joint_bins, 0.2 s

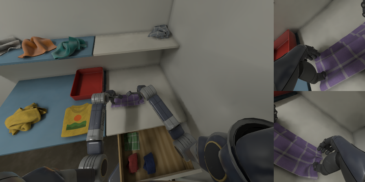R joints 19 19 -41 89 -3 -66 29, 547 -114 803, 5 6 -100, 100 -5 4, 38, tips 15 27 124, 21 79 125, 4 81 125, -12 81 121, -28 80 110. L joints -33 20 27 80 -5 -59 1, 560 81 776, 2 -8 -100, -99 11 -3, 53, tips 15 -26 125, 21 -94 125, 4 -95 125, -12 -95 121, -27 -93 108. Torso joints 586. Base. Head -10 52. Camera 111 -18 1441, 60 -10 -79, -17 -98 0

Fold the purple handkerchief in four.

128 129 128 127 129 128 127 87 128 126 128 128 122 128 128 122 128 128 122 128 128 126 128 128 128 128 128 128 128 128 144 128 128 128 128 128 128 128 128 128 128 128 128 128 128 128 128 128 128 128 128 128
